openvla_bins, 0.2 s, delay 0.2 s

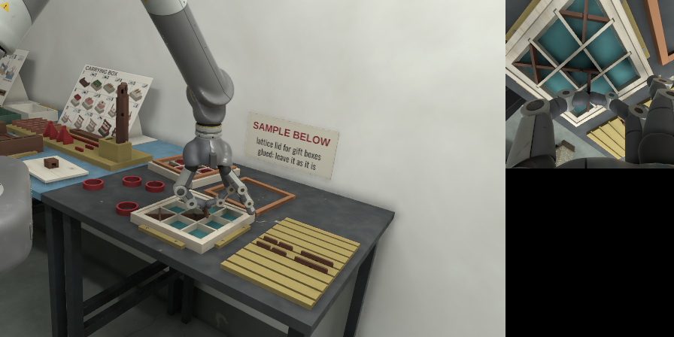R -113 92 934, -7 94 32, 95 -3 30, 0, tips 0 -13 158, 30 105 171, 0 8 160, -30 105 171. Camera 447, 11 -94 -31

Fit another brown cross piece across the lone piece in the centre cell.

124 131 132 127 130 129 0 128 128 128 128 128 128 128 128 128 128 128 128
